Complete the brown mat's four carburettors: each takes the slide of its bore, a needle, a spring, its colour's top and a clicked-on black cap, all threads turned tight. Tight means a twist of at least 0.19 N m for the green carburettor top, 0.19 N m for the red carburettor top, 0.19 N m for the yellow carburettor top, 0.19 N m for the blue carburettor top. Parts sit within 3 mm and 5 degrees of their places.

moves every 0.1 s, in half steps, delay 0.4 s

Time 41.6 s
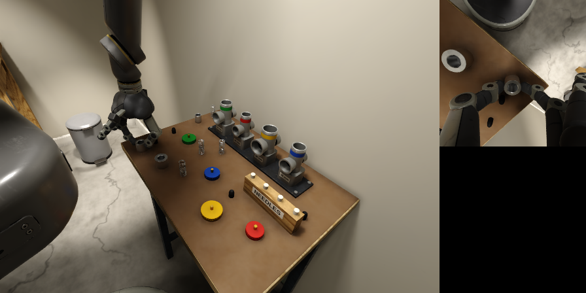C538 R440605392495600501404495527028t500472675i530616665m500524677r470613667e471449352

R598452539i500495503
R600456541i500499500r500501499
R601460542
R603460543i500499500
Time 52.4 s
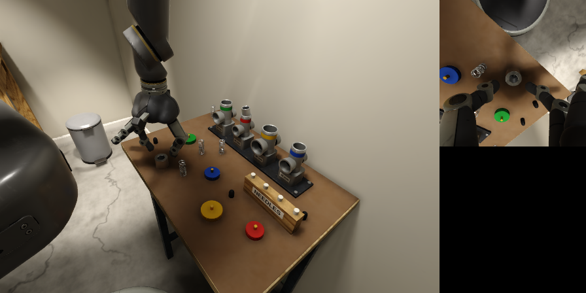C538 R461599374495600502404495527050t500462676i530624658m500535678r470625657e481439337

R500512500
R500524500
R500528500
R500524500
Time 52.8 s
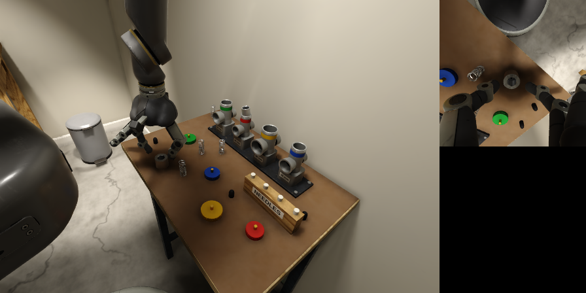C538 R460600373495600502404495527050t500462676i530624658m500535678r470625657e481439338

R501514498
hold
R500500500
hold
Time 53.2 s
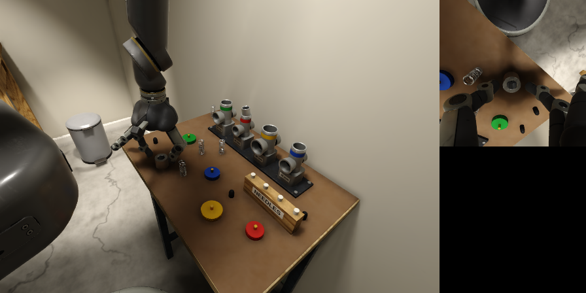C538 R460604373495600501404494527050t500462676i530624658m500535678r470625657e480442342

Rt500504500m500496500
Rt500511500m500489500
Rt500503499i500500499m500495499r500499501
Rt500502500i500501499m500498500r500500501
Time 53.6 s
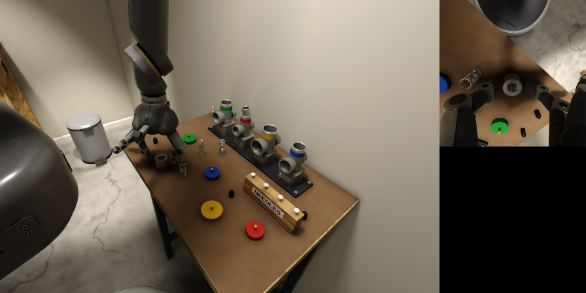C538 R460606373495600501404494527050t500462676i530624658m500535678r470625657e479444343

Rt500505500m500496500
Rt500504500
Rt500505500
Rt500501499i500502498m500497499
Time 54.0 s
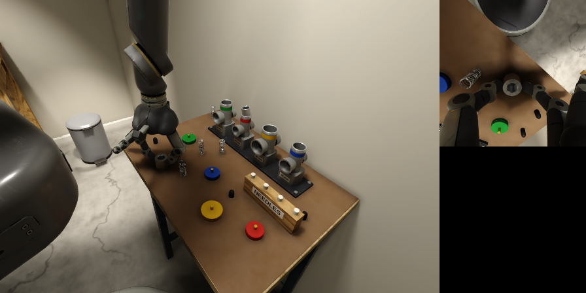C538 R460606373495600501404495527037t500468676i530623659m500528678r470624657e479444343

Rt500505498i500499501m500492497r500498501
Rt500508498i500494505m500487496r500494505
R502496501t500508498i500491507r500491507
R512478501t500509498i500491507m500487496r500492506
R527460501i500492506r500495504
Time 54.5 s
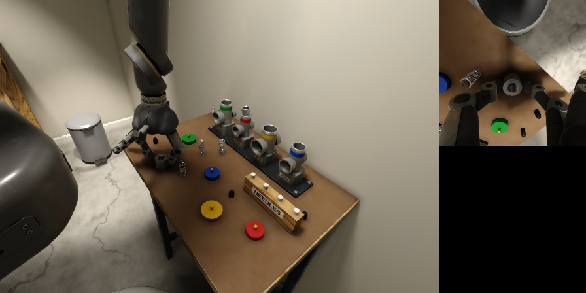C538 R460606373495600501404495527034t500469676i530623659m500527678r470623658e479444343

R558448504i500492505r500498501e542472439
R588444507i500492505
R606444510
R613448510i500493504r500495503
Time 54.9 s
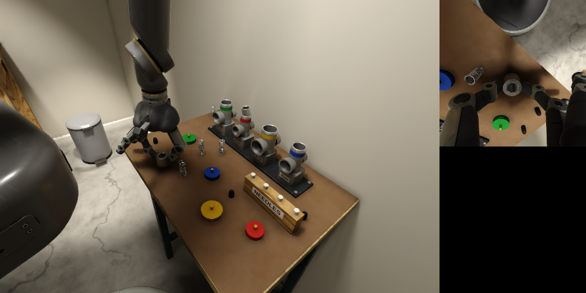C538 R462603374495600502404495527032t500470676i530614666m500526678r470610669e480442341

R613448510i500494503r500494504
R611448509
R611450509i500495502r500496502
R613450510i500495502r500499500
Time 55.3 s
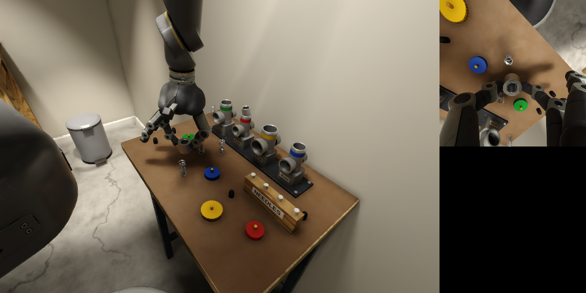C538 R481591375495600502404495527032t500470676i530606671m500526678r470609669e491437326

R613450510
R611452509i500497502r500498501
R610460508i500498501r500496502
R604472509
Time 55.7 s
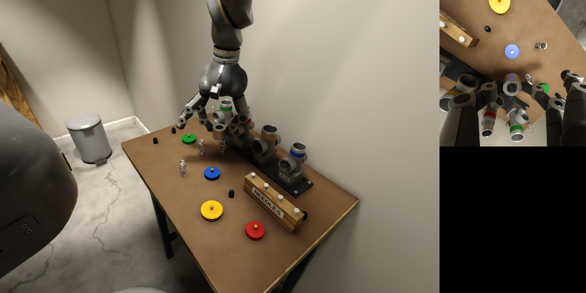C538 R509578378494600502404494527032t500470676i530598675m500526678r470602674e502438310

R575496507
R545518504
R519518502r500498501
hold
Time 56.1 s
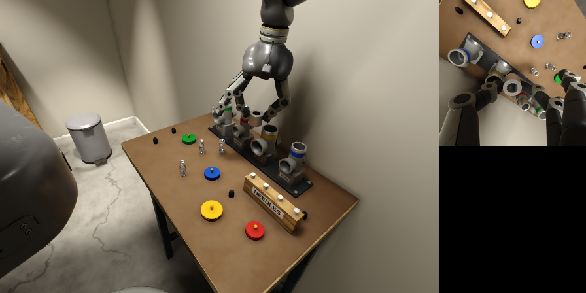C538 R530570380494600502404494527032t500470676i530595676m500526678r470600674e505440306

hold
hold
R498514499501500498500
R498526499502500497500
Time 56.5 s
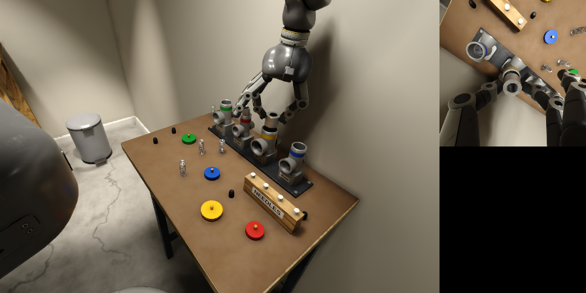C538 R539572381494600501404494527032t500470676i530595676m500526678r470598675e510445306

R498530499
R500526500
R500518500
hold
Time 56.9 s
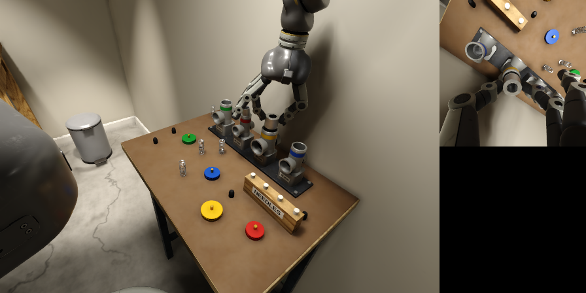C538 R539574380495600502404495527032t500470676i530595676m500526678r470597676e510445307

hold
R498498499
hold
hold
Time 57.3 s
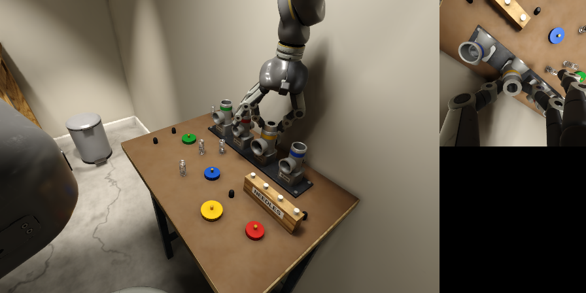C538 R539579381496600502404495527032t500470676i530595676m500526678r470597676e511448308

R500498500t500504499m500494498
R500496500t500501500m500499500
R500494500t500498500m500501500
R500490500t500497500m500502500
R500478500t500496500m500503500
R500466500t500494500i500509496m500507500r500508496
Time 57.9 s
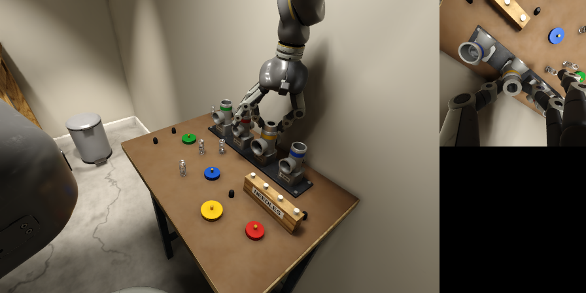C538 R539579380496600502404495527033t500470676i530595676m500526678r470597676e511448308

R498474499t500496500i500517491r500516491
R498490499t500497500i500520488r500516490
Ri500519487r500513491
Ri500514489r500510492
